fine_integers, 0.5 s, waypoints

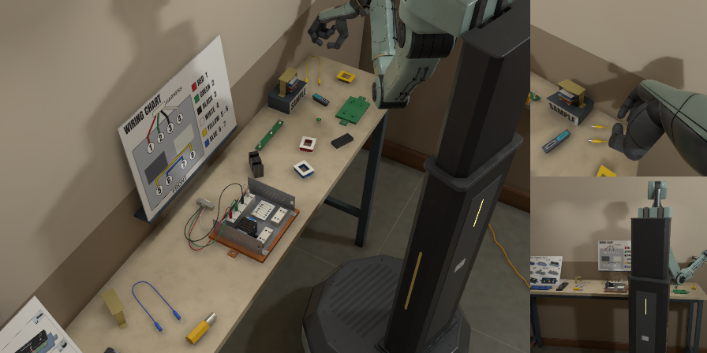R 567 -196 126, -5 30 -95, 92 39 7, 4, tips 23 40 129, 24 72 130, 8 52 90, -14 48 80. Base. Camera -658 1197 1472, 50 -47 -73, -68 -74 0
56716,-19569,12619,-15898,-24392,-3286,382,2253,3951,12853,2403,7247,13036,754,5238,8977,-1359,4818,7952,0,0,0

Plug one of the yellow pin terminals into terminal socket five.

59319,-21003,7963,-15268,-23043,-3376,368,2292,3883,12822,2394,7224,13032,745,5266,8933,-1363,4850,7957,1,0,-5
